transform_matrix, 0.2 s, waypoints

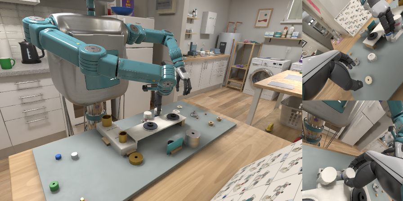R 428 109 88, -2 1 -100, -72 69 3, 29, tips 15 24 124, 24 68 125, 6 68 125. L 397 342 122, 2 0 -100, -97 26 -2, 52, tips 15 -13 124, 24 -80 125, 6 -80 126. Base. Camera 898 -439 436, -63 67 -39, 71 70 5
right matrix: -0.692 -0.722 -0.023 0.428 -0.722 0.692 0.013 0.109 0.006 0.026 -1.000 0.088; gripper: 0.029; thumb: 0.015 0.024 0.124; index: 0.024 0.068 0.125; middle: 0.006 0.068 0.125
left matrix: -0.258 -0.966 0.017 0.397 -0.966 0.258 -0.005 0.342 0.001 -0.017 -1.000 0.122; gripper: 0.052; thumb: 0.015 -0.013 0.124; index: 0.024 -0.080 0.125; middle: 0.006 -0.080 0.126
base: 0.000 0.000 0.000

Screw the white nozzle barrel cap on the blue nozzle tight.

right matrix: -0.821 -0.571 -0.020 0.428 -0.571 0.820 0.018 0.109 0.006 0.026 -1.000 0.088; gripper: 0.014; thumb: 0.016 0.039 0.120; index: 0.023 0.061 0.123; middle: 0.006 0.060 0.122
left matrix: -0.258 -0.966 0.017 0.397 -0.966 0.258 -0.005 0.342 0.000 -0.017 -1.000 0.122; thumb: 0.016 -0.013 0.125
